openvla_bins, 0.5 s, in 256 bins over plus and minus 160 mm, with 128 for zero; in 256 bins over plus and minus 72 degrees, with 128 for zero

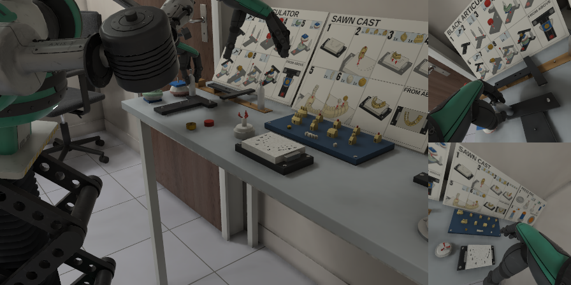R 87 -193 919, 5 92 39, 100 -7 5, 96, tips 15 -12 123, 21 106 124, 4 106 125, -13 107 122, -28 104 102. L -75 -204 1399, 6 91 41, -67 34 -66, 14, tips 14 -33 124, 24 -62 125, 6 -62 125, -10 -43 56, -22 -42 51. Base. Camera 428, -5 -92 -39

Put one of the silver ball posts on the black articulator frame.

128 128 128 128 128 128 255 128 128 128 128 128 128 128 128 128 128 128 128 128 128 128 127 127 131 131 193 154 0 129 128 128 128 128 128 128 128 128 128 128 128 128 128 128 128 128 128
